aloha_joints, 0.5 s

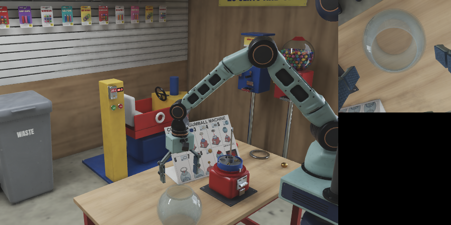R joints -44 37 -8 98 7 45 44, 439 316 962, 0 0 -100, 21 98 0, 136. Torso joints 423. Base. Camera -409 1074 1604, 73 -61 -31, -64 -77 0
[-0.763, 0.653, -0.143, 1.704, 0.127, 0.793, 0.773, 0.98, 0.423, 0.000, 0.000, 0.000]

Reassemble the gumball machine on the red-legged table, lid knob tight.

[-0.744, 0.757, -0.126, 1.708, 0.143, 0.684, 0.756, 0.98, 0.423, 0.000, 0.000, 0.000]
